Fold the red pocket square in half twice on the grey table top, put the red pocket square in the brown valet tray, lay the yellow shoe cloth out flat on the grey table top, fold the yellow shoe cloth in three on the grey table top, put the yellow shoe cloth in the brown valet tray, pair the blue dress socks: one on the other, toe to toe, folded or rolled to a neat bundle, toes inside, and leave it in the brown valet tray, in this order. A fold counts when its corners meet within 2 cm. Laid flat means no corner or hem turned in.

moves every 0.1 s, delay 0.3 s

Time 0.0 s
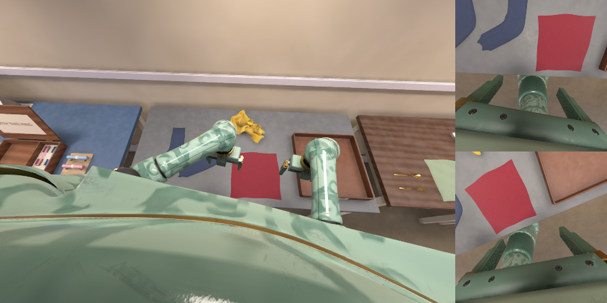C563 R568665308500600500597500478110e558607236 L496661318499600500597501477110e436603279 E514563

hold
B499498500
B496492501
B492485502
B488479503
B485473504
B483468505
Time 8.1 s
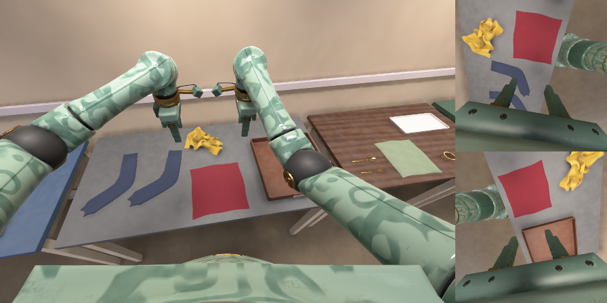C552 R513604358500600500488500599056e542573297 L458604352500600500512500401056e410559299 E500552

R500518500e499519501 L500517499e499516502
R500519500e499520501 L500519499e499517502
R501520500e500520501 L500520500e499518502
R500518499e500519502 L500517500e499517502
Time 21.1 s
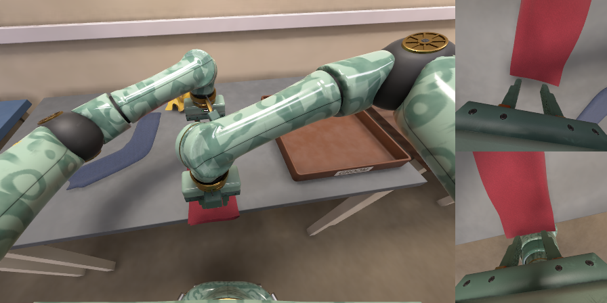C552 R492603290500600500599500516040e560527306 L483603351500600501401500485040e431555302 E500552

hold
R500499499
L500499499
hold
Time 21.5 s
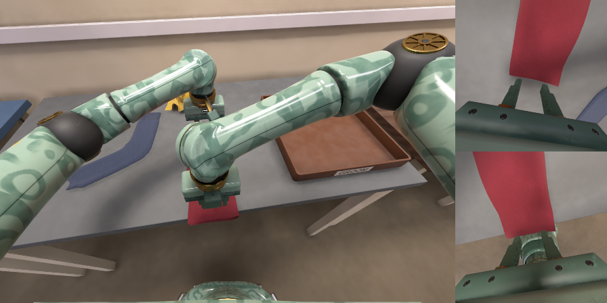C552 R492603290500600500599500516040e560527306 L483603351500600500401500485040e430555301 E500552

hold
hold
R498518512 L502518485
R496536523 L504536472
R497538519 L503539476
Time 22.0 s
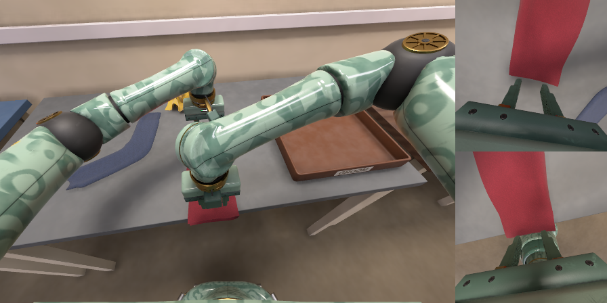C552 R492603290500600500599500516040e560527306 L482603350500600500401500484040e430555301 E500552

R499529509 L502528487
R501516499 L502515489
R501502492 L502502489
R501487492 L500486492
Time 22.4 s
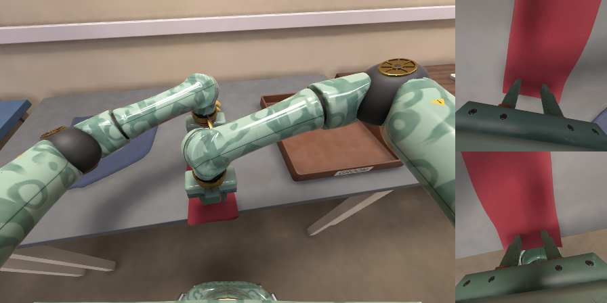C552 R491614297500600499599500516040e559536306 L484614343499600501401500484040e427562298 E500552

R501472497 L500472497
R500464499 L500464499
R500466499 L500466499
R500479500 L500479499
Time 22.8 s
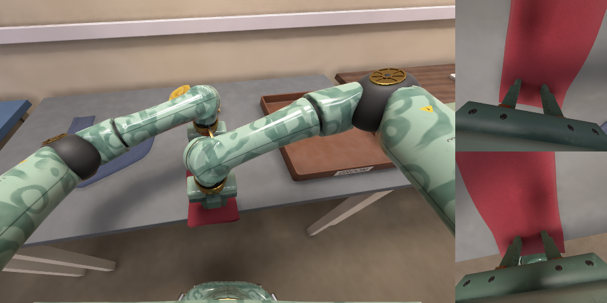C552 R491616295500600500599500516040e559537306 L484616339500600501401500484040e425564297 E500552

L500492500
hold
hold
hold
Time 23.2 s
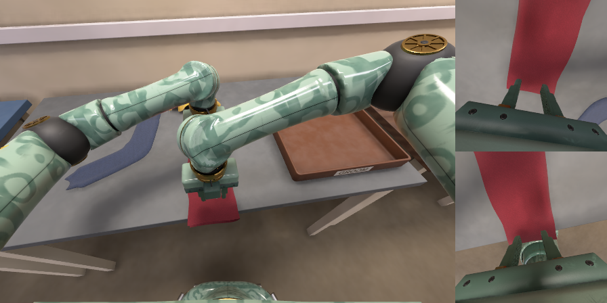C552 R491603295499600500599500516040e560527306 L484603339500600501401500484040e424556300 E500552

hold
hold
L501500500
hold
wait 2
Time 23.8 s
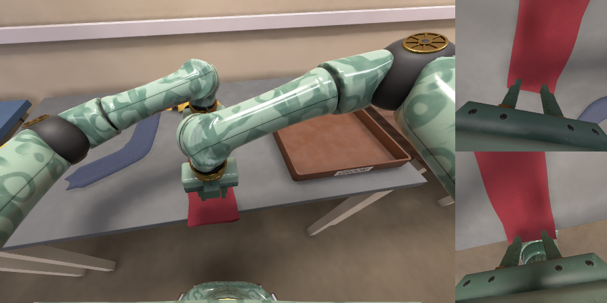C552 R491603295500600500599500516040e560527306 L484603339500600501401500484040e424556300 E500552

B496499502
B485497509
B470494518
B457491526
B449489532
